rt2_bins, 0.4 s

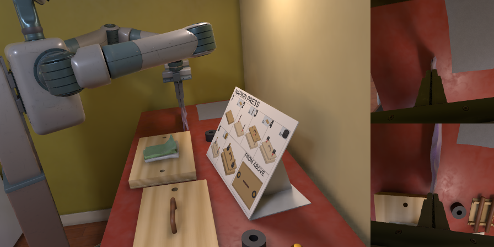R 584 6 156, 0 0 -100, 82 -57 0, 2. L 703 201 156, 0 0 -100, 85 -52 0, 2. Base. Camera -67 -1121 565, 47 81 -36, 83 -54 -14

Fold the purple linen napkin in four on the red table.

0 108 140 114 122 118 126 255 107 140 113 121 117 128 255 128 128 128
